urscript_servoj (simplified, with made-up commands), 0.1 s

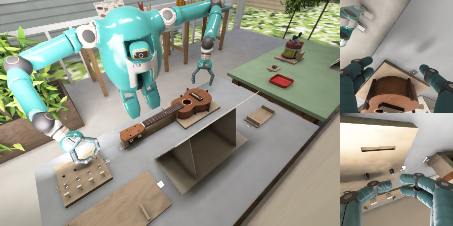R joints 28 84 -41 89 122 -35 -117, 490 -426 35, 50 45 -74, -31 89 33, 12, tips 0 -15 129, 12 14 131, -12 14 131. L joints 57 98 -72 134 -102 47 94, 332 306 59, 18 -21 -96, 76 64 0, 89, tips 0 54 145, 12 -53 147, -12 -53 147. Torso joints 478. Base. Camera 1004 -347 646, -63 37 -68, 54 84 -3
right: servoj([0.4868, 1.4724, -0.7109, 1.5546, 2.1365, -0.6079, -2.0371])
right: rq_move(230)
right: set_thumb([0.000, -0.015, 0.129])
right: set_index([0.012, 0.014, 0.131])
right: set_middle([-0.012, 0.014, 0.131])
left: servoj([1.0026, 1.7112, -1.2625, 2.3320, -1.7837, 0.8288, 1.6458])
left: rq_move(74)
left: set_thumb([0.000, 0.054, 0.145])
left: set_index([0.012, -0.053, 0.147])
left: set_middle([-0.012, -0.053, 0.147])
set_torso([0.478])
set_base([0.000, 0.000, 0.0000])

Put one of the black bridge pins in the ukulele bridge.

right: servoj([0.7175, 1.4963, -0.9110, 1.5696, 1.9024, -0.7290, -1.5527])
right: set_thumb([0.000, -0.016, 0.129])
set_base([0.000, 0.000, -0.0001])
